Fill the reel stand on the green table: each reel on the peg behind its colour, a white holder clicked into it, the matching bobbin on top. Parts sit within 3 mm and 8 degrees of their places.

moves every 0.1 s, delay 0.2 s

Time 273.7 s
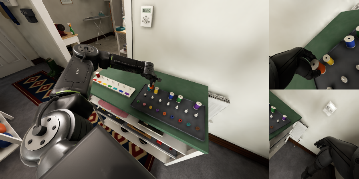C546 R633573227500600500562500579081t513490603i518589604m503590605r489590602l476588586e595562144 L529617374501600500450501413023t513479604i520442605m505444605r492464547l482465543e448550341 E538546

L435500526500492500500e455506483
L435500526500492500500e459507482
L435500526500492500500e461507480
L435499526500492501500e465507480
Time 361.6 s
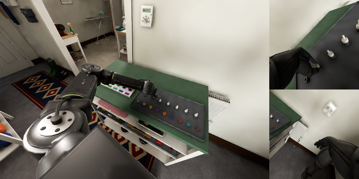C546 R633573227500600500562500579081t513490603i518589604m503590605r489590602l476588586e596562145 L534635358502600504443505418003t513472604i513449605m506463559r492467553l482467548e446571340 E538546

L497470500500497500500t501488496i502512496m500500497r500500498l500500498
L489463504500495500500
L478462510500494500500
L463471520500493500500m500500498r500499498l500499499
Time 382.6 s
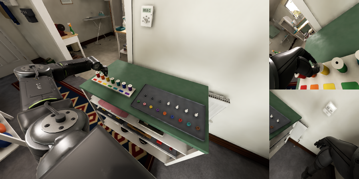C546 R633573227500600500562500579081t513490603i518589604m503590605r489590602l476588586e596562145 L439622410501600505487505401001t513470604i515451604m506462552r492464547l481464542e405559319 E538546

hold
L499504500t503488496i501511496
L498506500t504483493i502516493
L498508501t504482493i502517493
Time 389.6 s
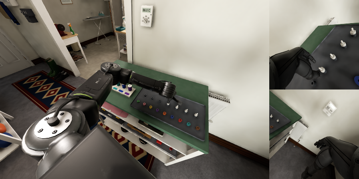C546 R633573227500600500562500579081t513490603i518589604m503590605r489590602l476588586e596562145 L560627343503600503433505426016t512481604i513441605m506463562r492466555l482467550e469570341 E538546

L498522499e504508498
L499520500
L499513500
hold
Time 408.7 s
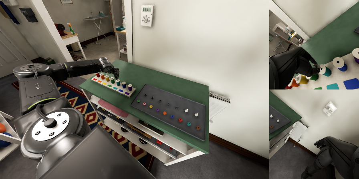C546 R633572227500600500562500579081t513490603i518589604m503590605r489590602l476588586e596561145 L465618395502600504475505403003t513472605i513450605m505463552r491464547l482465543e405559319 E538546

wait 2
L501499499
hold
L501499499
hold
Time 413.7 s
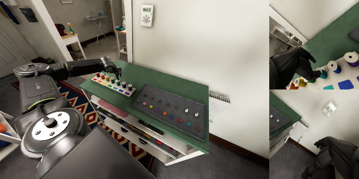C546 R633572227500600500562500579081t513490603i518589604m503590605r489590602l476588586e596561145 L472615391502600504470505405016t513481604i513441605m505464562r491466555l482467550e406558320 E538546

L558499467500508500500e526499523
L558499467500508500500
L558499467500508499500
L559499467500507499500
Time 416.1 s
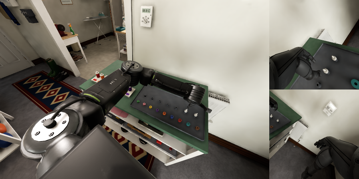C546 R632573227500600500562500579081t513490603i518589604m503590605r489590602l476588586e595561145 L586623328503600503426504433016t513481604i513441605m505464562r491466555l482467550e495566334 E538546

L498502501
hold
hold
hold
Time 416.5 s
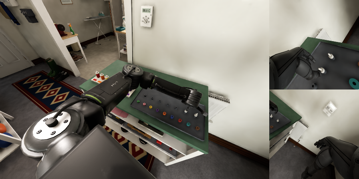C546 R632573227500600500562500579081t513490603i518589604m503590605r489590602l476588586e595561145 L586628328504600503424505435016t513481604i513441605m505464562r491466555l482467550e495569333 E538546

hold
L498499500
L497499500
hold
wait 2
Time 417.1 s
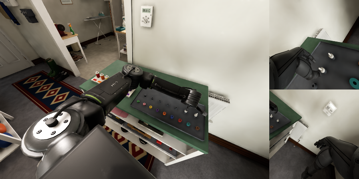C546 R632573227500600500562500579081t513490603i518589604m503590605r489590602l476588586e595561145 L586628328504600503424505435016t513481604i513441605m505464562r491466555l482467550e495569333 E538546

L499508500
L499517500
L499522500
L498519500
L498512500
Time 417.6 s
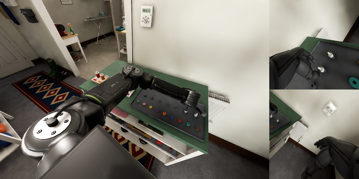C546 R632573227500600500562500579081t513490603i518589604m503590605r489590602l476588586e595561145 L586630328504600503424505435016t513481604i513441605m505464562r491466555l482467550e495570333 E538546

hold
hold
hold
Lt500498500i500502500
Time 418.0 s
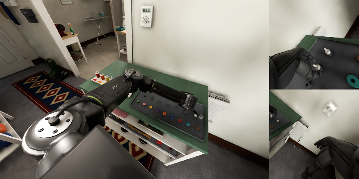C546 R632573227500600500562500579081t513490603i518589604m503590605r489590602l476588586e595561145 L586635328504600503424505435016t513481604i513441605m505464562r491466555l482467550e495574332 E538546

Lt500496500i500504500
hold
Lt500496500i500504500
Lt500496500i500504500
Li500504500
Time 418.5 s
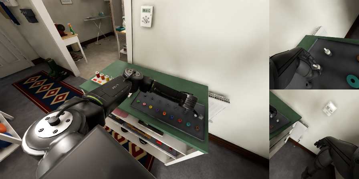C546 R632573227500600500562500579081t513490603i518589604m503590605r489590602l476588586e595561145 L586635328504600503424505435011t513477604i513444605m505464562r491466555l482467550e495574332 E538546

Lt500497500i500504500
Lt500496500i500504500
Lt499500500i500501500
Lt500496499i501505499m500500499
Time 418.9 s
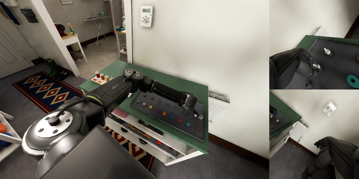C546 R632573227500600500562500579081t513490603i518589604m503590605r489590602l476588586e595561145 L586635328504600503424505435006t513474604i513448605m505464562r491466555l482467550e495574332 E538546

Lt501491497i502509497m500500497r500500497l501500498
Lt502488496i502511496
Lm500500497
L499497499t501488497i501511496m500500497r500500498l501500498e503496500
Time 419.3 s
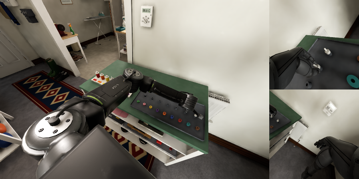C546 R632573227500600500562500579081t513490603i518589604m503590605r489590602l476588586e595561145 L586635328504600503424505435004t513473604i514450605m505463561r491466554l482467549e495574332 E538546

L499494500r500500498
L499491500m500500497r500500498l500500498
L498487500r500500498l500500498
L498479500500499500500
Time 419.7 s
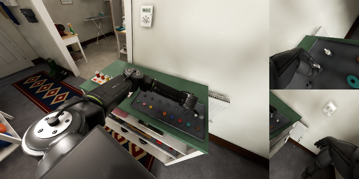C546 R632573227500600500562500579081t513490603i518589604m503590605r489590602l476588586e595561145 L586634328504600503424505435004t513473604i513450605m506463557r491466551l483467547e495572332 E538546

L497470501500497500500t501488496m500500498r500500498l500499498
L490462505500495500500
L479460510500494500500e483477511
L463469518500493500500m500499498r500499498l500499499e470481515
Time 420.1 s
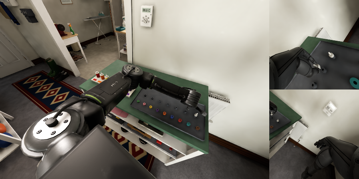C546 R632573227500600500562500579081t513490603i518589604m503590605r489590602l476588586e595561145 L585626328504600503425505433003t513473604i513450605m506463555r492466549l482467545e495569333 E538546

L450481525500492500500e457487517
L442493530500492500500e449494516
L440498532500492500500e446496513
L439500532499492501500e444496510
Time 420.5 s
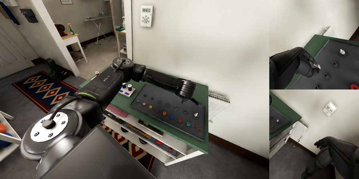C546 R632573227500600500562500579081t513490603i518589604m503590605r489590602l476588586e595561145 L573617335504600504431505427004t513473604i513450605m506462553r492465548l482466543e485563338 E538546

L439500531499492501500e444497506
L439500531499492501500e442496503
Re501500501 L439500532500493501500r500499499l500499499e442496499
L439501532500492501500
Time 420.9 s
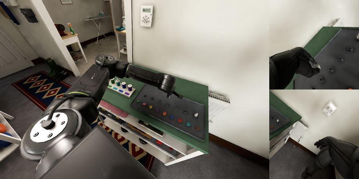C546 R633573227500600500562500579081t513490603i518589604m503590605r489590602l476588586e595561145 L553616346504600503439505421004t513473604i513450605m506462553r492465547l482466543e466561342 E538546

L439500532500492500500
L439501531500492500500
L440500531500492500500
L440500531500492501500e452496483
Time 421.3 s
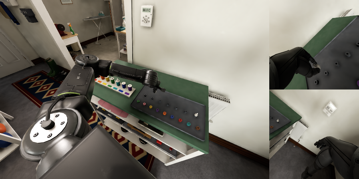C546 R633573227500600500562500579081t513490603i518589604m503590605r489590602l476588586e596561145 L533617357503600504446505416004t513473604i513450605m506462553r492464547l481465542e446560341 E538546

L440500531500492501500e454494481
L440500531500492501500
L441500531500493500500
L441500531500493500500
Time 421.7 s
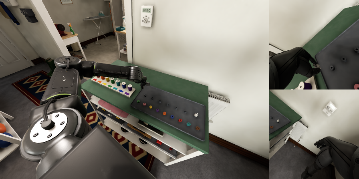C546 R633573227500600500562500579081t513490603i518589604m503590605r489590602l476588586e596561145 L513617368503600504454505411004t513473604i513450605m506462553r492464547l481465542e428560336 E538546

L441500531500492500500
L443501529500492500500
L448502527500493501500
L458503522500494501500
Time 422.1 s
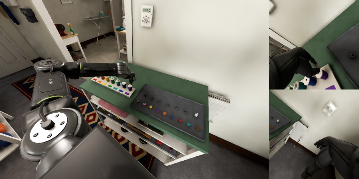C546 R633573227500600500562500579081t513490603i518589604m503590605r489590602l476588586e596561145 L492617379503600504462504408004t513473604i513450605m506462553r492464547l481465542e415559328 E538546

L469504516
L483503508501498500500
L492501503501499500500
hold
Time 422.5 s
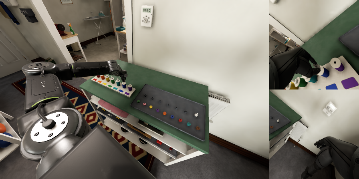C546 R633573227500600500562500579081t513490603i518589604m503590605r489590602l476588586e596561145 L479618387502600504468504405004t513473604i513450605m506462553r492464547l481465542e409559323 E538546

hold
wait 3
L501500499
hold
hold
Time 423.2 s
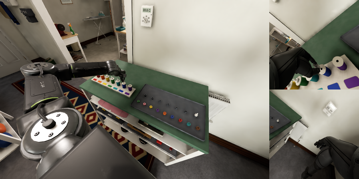C546 R633573227500600500562500579081t513490603i518589604m503590605r489590602l476588586e596561145 L478619388502600504469505405004t513473604i513450605m506462553r492464547l481465542e408559322 E538546

hold
L499501498
L499503498
L499505499
L499506499
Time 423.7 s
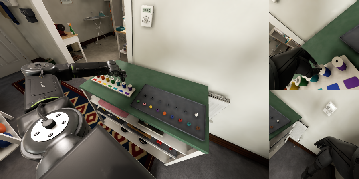C546 R633573227500600500562500579081t513490603i518589604m503590605r489590602l476588586e596561145 L478619387502600504469505405004t513473604i513450605m506462553r492464547l481465542e408559322 E538546

L499506499
L499505499
L500504499
L500504499
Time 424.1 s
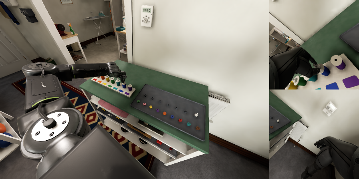C546 R633573227500600500562500579081t513490603i518589604m503590605r489590602l476588586e596561145 L478621387502600504468505405004t513473604i513450605m506462553r492464547l481465542e408559322 E538546

hold
hold
hold
hold
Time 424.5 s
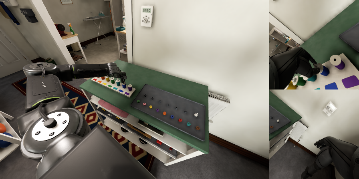C546 R633573227500600500562500579081t513490603i518589604m503590605r489590602l476588586e596561145 L478622387502600504469505405004t513472604i513449605m506462553r492464547l481465542e409560323 E538546

L498503500t501486495i503514495
L497506501t501481493i503519492l500500501
L497507501i503520492
L498508500t502481493
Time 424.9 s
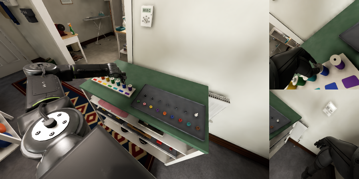C546 R633573227500600500562500579081t513490603i518589604m503590605r489590602l476588586e596561145 L478622387502600504469505405004t513472604i513449605m506462553r492464547l481465542e409560323 E538546

L498508500
L499508500
Lt510482493i495518491
hold
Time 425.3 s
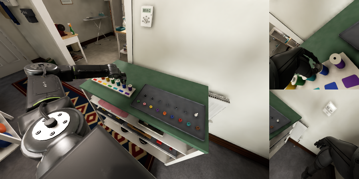C546 R633573227500600500562500579081t513490603i518589604m503590605r489590602l476588586e596561145 L478624388502600505469505405000t507469603i523453605m506462553r492464547l481465543e409560323 E538546

Lt514483493
Lt517481492i501517492
Li502516493r500499500
Lt513481493i502514494
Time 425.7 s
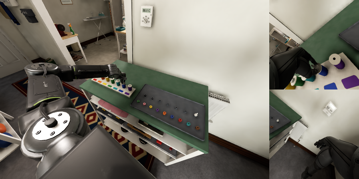C546 R633573227500600500562500579081t513490603i518589604m503590605r489590602l476588586e596561145 L478624388502600505468505405002t505472603i514452605m506462553r492464547l481465543e409560324 E538546

Lt504491498i501508498
Lt493501500i500502500r500501500
Lt493502500i500501500
L499504500t494502500i500501499
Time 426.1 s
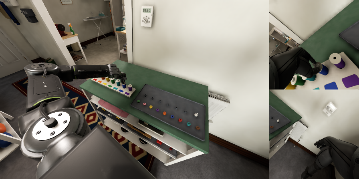C546 R633573227500600500562500579081t513490603i518589604m503590605r489590602l476588586e596561145 L478624388502600505468505405003t513472603i513449605m506462553r492464547l481465543e409560324 E538546

L498504500t496503500i500500499
Lt496505500i500498499
Lt499509500i500493499m500501504r500501503l501501503
Lt502510501i500493500m500501503l500501503
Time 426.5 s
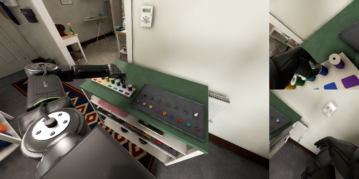C546 R633573227500600500562500579081t513490603i518589604m503590605r489590602l476588586e596561145 L478624388502600504469505405005t509473603i513448605m506462553r492465547l481465543e409560324 E538546

Lt504510501m500501506r500501506l501502504
Lt504505501i500498501m500500506l500501502
Lt504501501i500499501m500500506r500500505l501501504
L499498498t501493500i500504500
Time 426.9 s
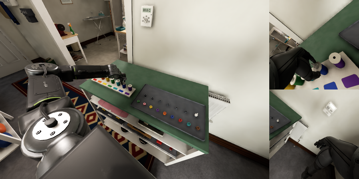C546 R633573227500600500562500579081t513490603i518589604m503590605r489590602l476588586e596561145 L478625388502600504469504405018t511483604i513441605m506464557r492466551l482466547e409560323 E538546

L499491499500501500500t500498500i500501500
L500482499500502500500t500498500
L508474495500503500500
L521470488500505500500
